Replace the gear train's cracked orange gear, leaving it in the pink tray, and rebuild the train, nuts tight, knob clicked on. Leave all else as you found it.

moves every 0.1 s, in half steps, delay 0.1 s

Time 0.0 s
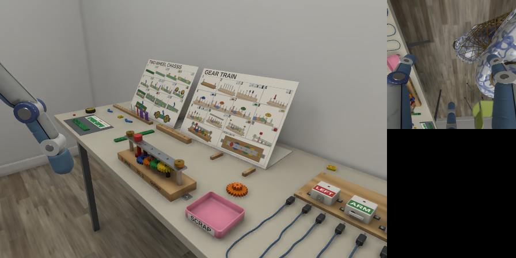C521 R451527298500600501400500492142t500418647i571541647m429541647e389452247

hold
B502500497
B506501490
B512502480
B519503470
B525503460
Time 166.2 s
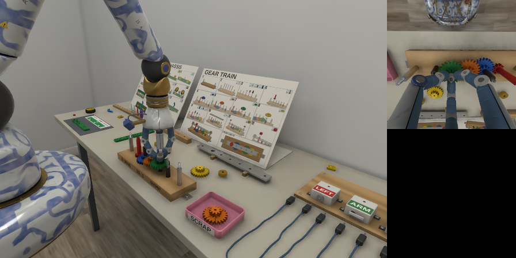C521 R478583411500600500480500598013t500485646i513507646m488506646e445456374

R500482500t500492500i506504500m493504500
R504466500t500491501i508505501m491505501
R520460505500496500500t500492501i507505501m492505501
R541464510500492500500
R570478516500490500500
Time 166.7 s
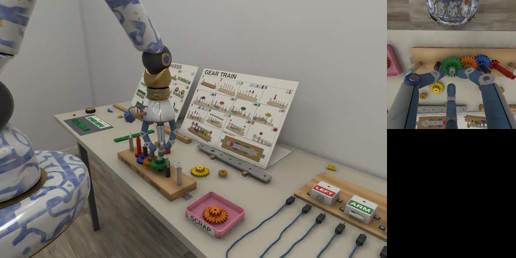C521 R480577411500600500479500598031t500476646i520511646m480511646e442455372

R588494520500490500500i501501500
R594516521500490500500
R588536520500490500500
R565558515501488498500
R542570508501490498500
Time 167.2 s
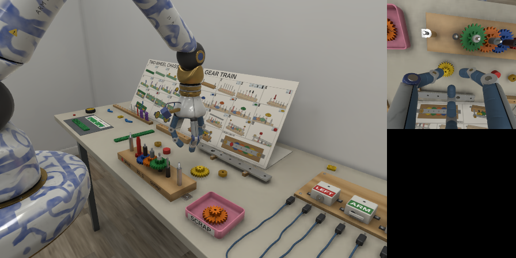C521 R502578416499600500470500595036t500474646i522513646m478513646e456464375

R521562503501492498500
R508544502
R500522500
R498506499499498497500
hold
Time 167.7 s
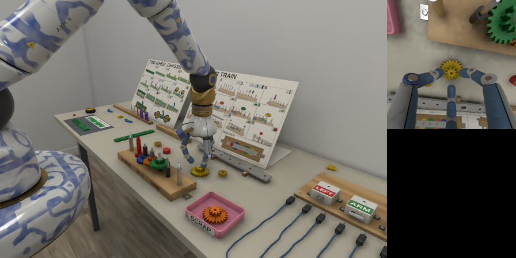C521 R508591418499600500464500593036t500474646i522513646m478513646e465473378

R499500502
hold
hold
R500502500
R500506500
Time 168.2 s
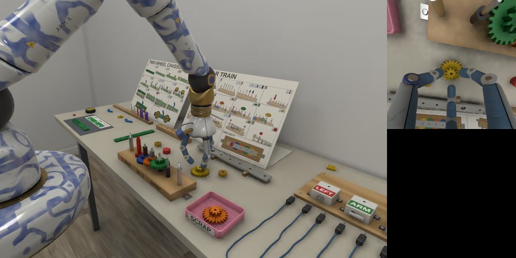C521 R508591418500600500463500593036t500474646i522513646m478513646e465473379

R503510499
R503510499
R500510500
R500510500
R500510500
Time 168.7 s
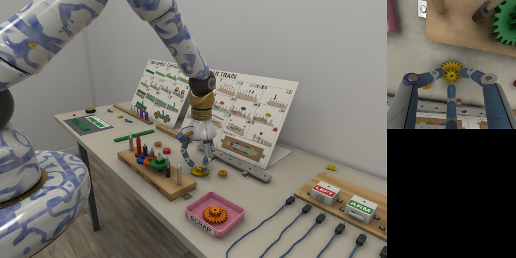C521 R508594418500600500463500593036t500474646i522513646m478513646e466474379

R500510500
R500510500
R500510500
R500508500
hold
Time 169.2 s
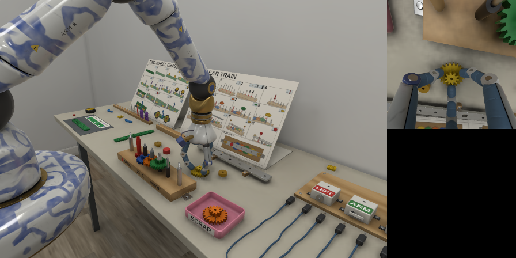C521 R508597418500600500463500593036t500474646i522513646m478513646e467476380

R500500500
Rm499500501
Ri501500501
hold
Rm499501501
hold
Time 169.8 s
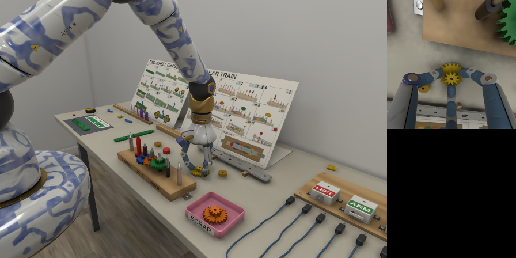C521 R508597418500600500463500593036t500474646i522513647m478513646e467476380

Rt500504500i496498500m503498500
Ri496497500m504497500
Rt500505500i495497500m505497500
R499500497t500505500i495497500m505498500
Rt500505500i499500500m504498500
Rt500502499i495497498m504498498
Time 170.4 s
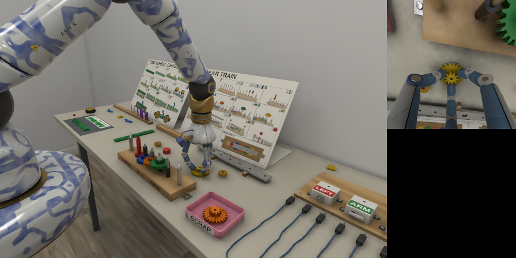C521 R508597418500600500463500593026t500479647i519511647m482510647e467475380

R500502500t500505497i491494495m509495495
Rt500507496i488492494m511493494
R500494500500502500500m511495495
R500476500
R498452499500506500500m510497496
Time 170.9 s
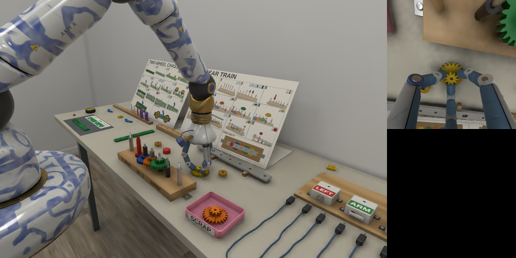C521 R508596418500600500464500593024t500481646i518510647m483508646e467475380

R495428497500510500500
R485416491500510500500
R468418483500512500500
R454434475499512502500
R442464468499512502500
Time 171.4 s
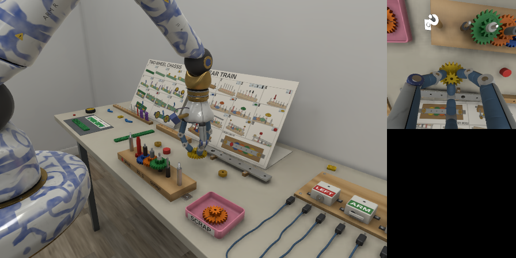C521 R504578416501600500472500596024t500481646i518510647m484509646e457464375

R439488466499510502500
R449500472499508502500
R467502481
R485502491499502502500
hold
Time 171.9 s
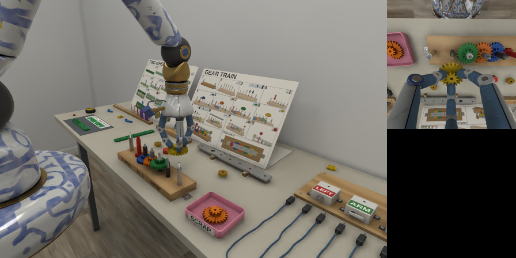C521 R491574409501600500480500598024t500481646i518510647m484509646e446456370

hold
hold
R498500496500502500500
R494500494500504500500
R492500493500506500500
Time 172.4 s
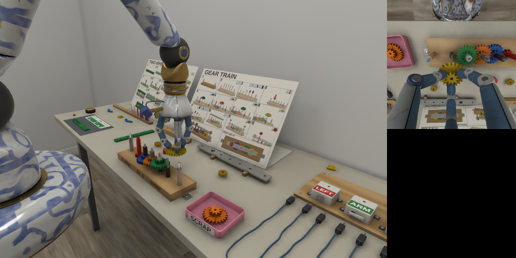C521 R490574408500600500481500598024t500481646i518510647m484509646e445455370

R492502493500506500500
R491502492500506500500
R490502494500506500500
R490502494500506500500
R492502493500506500500
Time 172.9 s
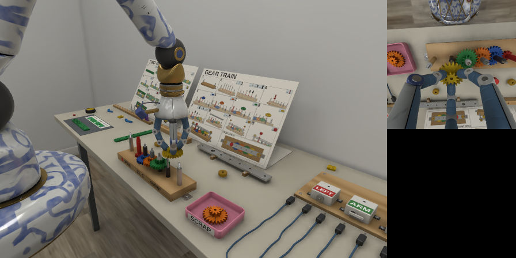C521 R488574406500600500487500599024t500481646i518510647m484509646e444455369

R492500493500506500500i488494494m510498496
R491500492500506500500
R492502493500504500500
R492504493500504500500
R496506495
